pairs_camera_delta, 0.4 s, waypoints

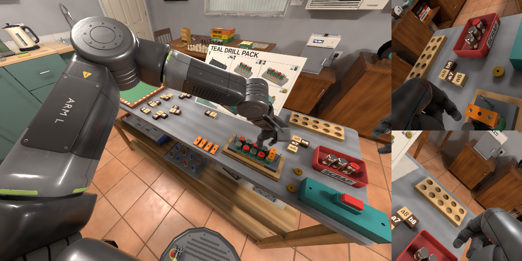R 452 26 317, 4 68 73, 47 -66 59, 21, tips 15 21 124, 15 73 126, 7 43 74, -10 40 66, -21 39 60. L 244 48 452, 4 69 73, -97 21 -15, 16, tips 15 -25 124, 15 -67 125, 7 -45 63, -10 -42 57, -22 -41 51. Base. Head 18 40. Camera 418, -4 -68 -73

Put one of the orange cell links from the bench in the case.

R: position x=+0 y=+0 z=-1 thumb thumb_x=+0 thumb_y=+0 thumb_z=+0 index index_x=+0 index_y=+0 index_z=+0 middle middle_x=+0 middle_y=+0 middle_z=+0 ring ring_x=+0 ring_y=+0 ring_z=-1 little little_x=+0 little_y=+0 little_z=+0 | L: position x=-2 y=-21 z=-21 grip=-2 thumb thumb_x=+0 thumb_y=-1 thumb_z=+0 index index_x=+0 index_y=+0 index_z=+0 middle middle_x=+0 middle_y=+3 middle_z=+8 ring ring_x=+0 ring_y=+2 ring_z=+8 little little_x=+1 little_y=+2 little_z=+6 | base forward=+0 left=-1 turn_left=+0.0
